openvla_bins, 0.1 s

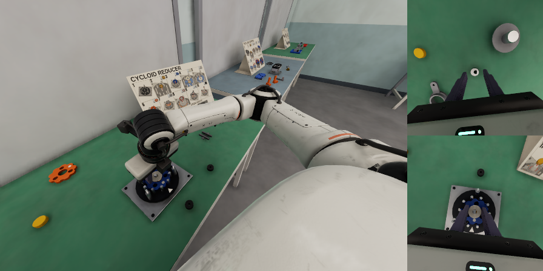R -166 132 462, -28 55 79, 59 -55 59, 39. L -439 350 250, 0 74 67, 68 50 -55, 49. Base. Camera 466, 0 -74 -67

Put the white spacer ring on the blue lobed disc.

128 129 129 128 128 128 57 128 128 128 128 128 128 97 128 128 128
